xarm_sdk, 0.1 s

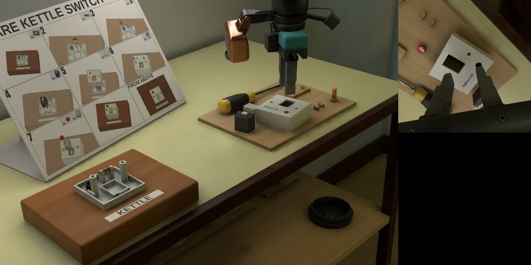R 616 -285 94, 0 1 -100, -78 62 0, 34. Camera -66 643 577, 64 -62 -46, -72 -70 -5
arm.set_servo_cartesian([616.1, -285.3, 94.0, 179.9, 0.3, -128.3])
arm.set_gripper_position(259)

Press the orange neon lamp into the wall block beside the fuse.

arm.set_servo_cartesian([605.8, -359.3, 84.5, 179.8, -0.1, -118.8])
